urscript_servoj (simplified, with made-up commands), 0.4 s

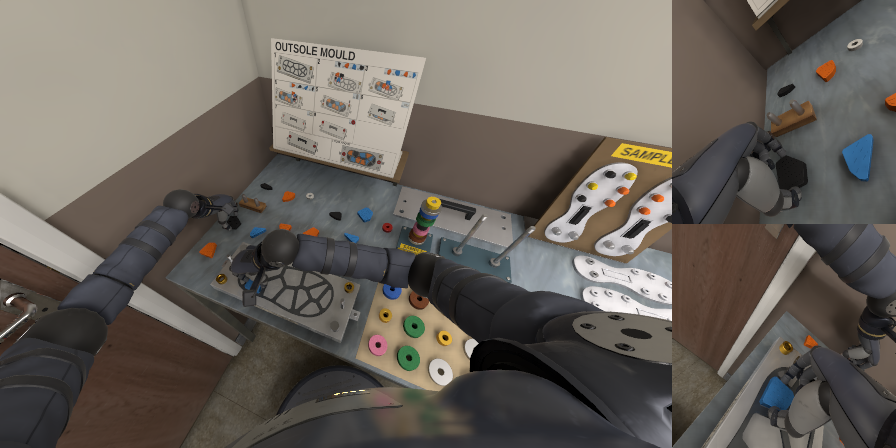R joints 40 9 -68 100 32 -67 16, 428 128 49, 0 2 -100, 52 85 2, 21, tips 15 22 124, 15 72 125, 6 44 65, -10 42 58, -22 41 53. L joints 48 28 -51 65 47 -50 6, 686 198 19, 2 -1 -100, -94 35 -2, 29, tips 15 -16 124, 15 -78 126, 6 -44 74, -10 -40 66, -22 -39 60. Torso joints 726. Base. Head -14 52. Camera 123 -18 630, 60 -15 -79, -25 -97 0
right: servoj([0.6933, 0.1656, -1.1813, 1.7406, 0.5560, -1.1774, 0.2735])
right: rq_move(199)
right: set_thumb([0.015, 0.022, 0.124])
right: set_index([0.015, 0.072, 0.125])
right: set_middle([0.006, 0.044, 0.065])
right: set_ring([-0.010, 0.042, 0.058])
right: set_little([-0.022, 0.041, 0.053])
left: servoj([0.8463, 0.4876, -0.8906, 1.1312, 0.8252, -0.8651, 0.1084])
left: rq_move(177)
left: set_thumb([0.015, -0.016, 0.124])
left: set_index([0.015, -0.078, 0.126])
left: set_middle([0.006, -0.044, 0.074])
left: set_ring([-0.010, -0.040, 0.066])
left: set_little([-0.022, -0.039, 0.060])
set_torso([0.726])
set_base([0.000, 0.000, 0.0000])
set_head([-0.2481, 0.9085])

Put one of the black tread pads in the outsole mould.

right: servoj([0.6947, 0.1676, -1.1810, 1.7399, 0.5612, -1.1752, 0.2678])
right: rq_move(238)
right: set_thumb([0.015, 0.025, 0.124])
right: set_index([0.015, 0.068, 0.124])
right: set_ring([-0.010, 0.042, 0.057])
left: servoj([0.8529, 0.4944, -0.8880, 1.1482, 0.8295, -0.8820, 0.1101])
left: rq_move(220)
left: set_thumb([0.016, -0.023, 0.123])
left: set_index([0.016, -0.071, 0.125])
left: set_middle([0.006, -0.044, 0.071])
left: set_ring([-0.010, -0.040, 0.063])
left: set_little([-0.021, -0.039, 0.057])
set_base([0.000, 0.000, 0.0001])
set_head([-0.2467, 0.9076])
